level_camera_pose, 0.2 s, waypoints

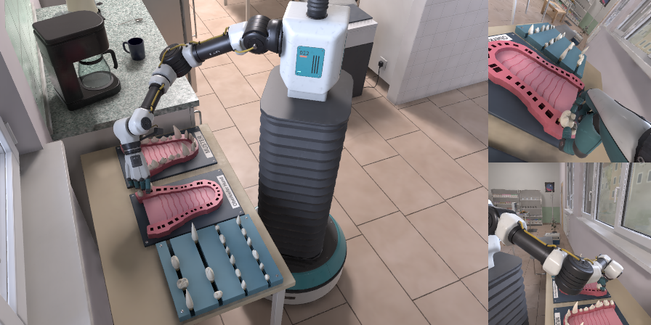R -346 1116 1029, 1 100 -4, 34 -4 -94, 17, tips 17 24 107, 17 68 108, 6 45 65, -10 42 58, -22 41 53. Base. Camera 1145, 0 69 72, 100 0 0
R413779507501600496534496406017t500500500i500500500m500500500r500500500l500500500 B500500500

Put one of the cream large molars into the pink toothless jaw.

R413779507501600496534496406013t500502499i500496498
